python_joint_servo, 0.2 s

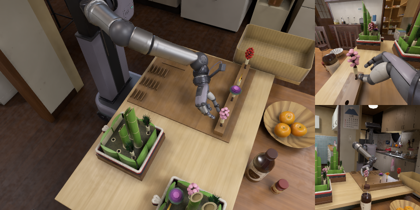R joints 108 34 45 73 52 70 -7, 682 -326 99, 75 -13 -64, -17 -98 0, 13, tips 12 21 104, 13 57 106, 5 37 62, -8 33 56. Torso joints 692. Base. Camera 733 -823 851, -29 48 -83, 89 46 -4
arm.servo_j([1.893, 0.599, 0.785, 1.279, 0.909, 1.214, -0.131])
arm.gripper.move(0.013)
arm.move_thumb(0.012, 0.021, 0.104)
arm.move_index(0.013, 0.057, 0.106)
arm.move_middle(0.005, 0.037, 0.062)
arm.move_ring(-0.008, 0.033, 0.056)
torso.move(0.692)
base.move(0.000, 0.000, 0.000)

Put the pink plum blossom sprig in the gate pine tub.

arm.servo_j([1.839, 0.565, 0.794, 1.175, 0.911, 1.164, -0.130])
arm.move_index(0.012, 0.057, 0.105)
arm.move_ring(-0.008, 0.033, 0.055)
